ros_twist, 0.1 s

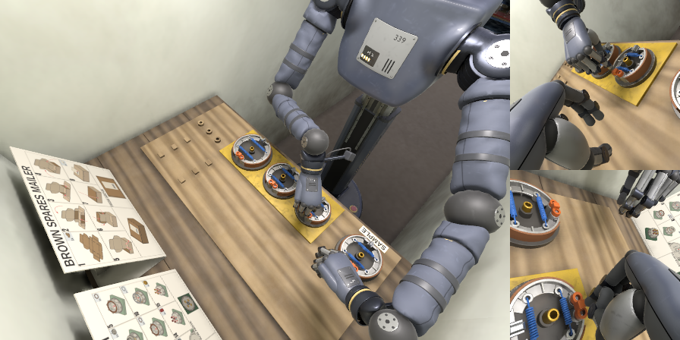R 448 121 94, 2 2 -100, 70 71 3, 0, tips 21 44 81, 17 48 125, 6 43 74, -10 40 67, -23 39 60. L 565 272 144, 1 -24 -97, 44 87 -21, 31, tips 15 -24 124, 24 -70 125, 7 -70 126, -10 -40 66, -22 -39 60. Base. Camera 806 240 800, -39 -40 -83, -75 66 3

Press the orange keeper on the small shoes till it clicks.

right_twist: {linear: {x: 0.001, y: 0.007, z: -0.011}, angular: {x: 0.00, y: 0.00, z: 0.00}}
right_gripper: {position: 0.000}
right_thumb: {thumb_x: 0.000, thumb_y: 0.000, thumb_z: 0.000}
right_index: {index_x: 0.000, index_y: 0.000, index_z: 0.000}
right_middle: {middle_x: 0.000, middle_y: 0.000, middle_z: 0.000}
right_ring: {ring_x: 0.000, ring_y: 0.000, ring_z: 0.000}
right_little: {little_x: 0.000, little_y: 0.000, little_z: 0.000}
left_twist: {linear: {x: 0.000, y: 0.000, z: 0.000}, angular: {x: 0.00, y: 0.00, z: 0.00}}
left_gripper: {position: 0.031}
left_thumb: {thumb_x: 0.000, thumb_y: 0.000, thumb_z: 0.000}
left_index: {index_x: 0.000, index_y: 0.000, index_z: 0.000}
left_middle: {middle_x: 0.000, middle_y: 0.000, middle_z: 0.000}
left_ring: {ring_x: 0.000, ring_y: 0.000, ring_z: 0.000}
left_little: {little_x: 0.000, little_y: 0.000, little_z: 0.000}
cmd_vel: {linear: {x: 0.000, y: 0.000}, angular: {z: 0.00}}
